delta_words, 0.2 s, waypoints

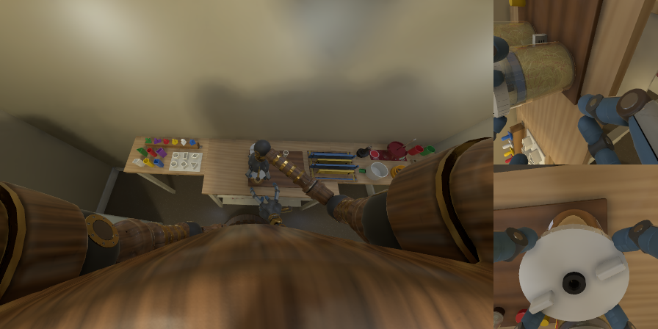R 73 970 384, 0 100 0, -61 0 80, 108, tips 0 -65 179, 63 0 178, -1 62 178, -64 0 178. L 110 1024 225, -17 64 75, 79 54 -28, 97, tips 0 17 179, 100 0 179, 0 -100 179, -17 0 179. Camera 1131, 0 92 40, 100 0 0

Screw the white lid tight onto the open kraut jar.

R left 1 down 2 cw 17 close 15t500517497i471501493m500474494r528501494 L right 0t500500500i501500500m500499500r500500500
